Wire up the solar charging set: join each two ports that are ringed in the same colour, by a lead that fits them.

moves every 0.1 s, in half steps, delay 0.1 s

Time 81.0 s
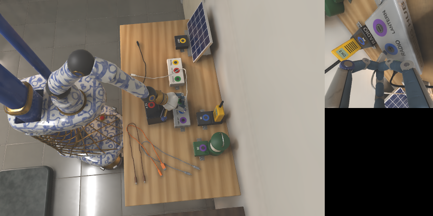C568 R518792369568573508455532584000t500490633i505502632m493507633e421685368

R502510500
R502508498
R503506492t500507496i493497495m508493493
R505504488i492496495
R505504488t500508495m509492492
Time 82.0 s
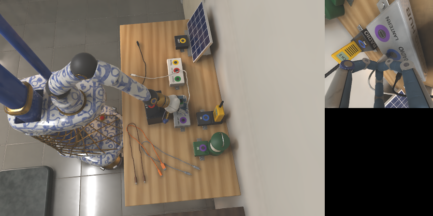C568 R520793366568573508455532584000t500490633i505502631m493506633e422686365

R474476500t500506496i494498496m507494494
R480484502
R494494501
hold
hold
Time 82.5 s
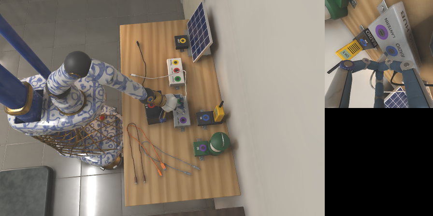C568 R516789366568573508455532584000t500490633i505502632m493506633e418683365

R496504500504502502500
R494508499508504503500
R494510499510506505500
R496508498510508505500
R496508500508506503500
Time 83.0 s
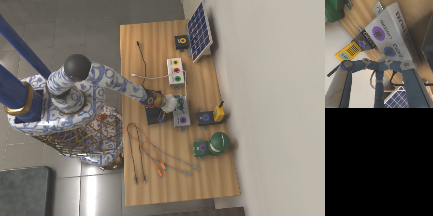C568 R515791366566574510458526587000t500490633i505502632m493506633e418684360

R496506502506504503500
hold
hold
hold
R500502502500500502500
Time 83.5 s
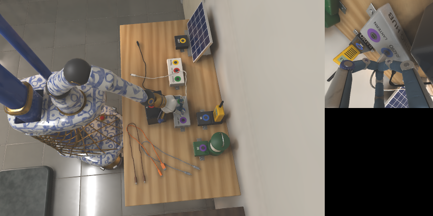C568 R515792366565575511460522589000t500490633i505502632m493506633e418685358

R502504502498502504500
R504504504
R505504506
R504504504
hold
